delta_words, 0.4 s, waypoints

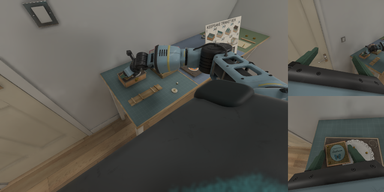R -118 465 547, -52 74 43, 63 0 78, 73. L -492 -16 -121, -9 7 99, 92 39 6, 110. Base. Head -34 53. Camera 534, 0 80 61, 100 0 0

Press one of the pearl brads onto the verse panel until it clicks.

R right 1 up 7 near 1 open 6 B500500500 E500500
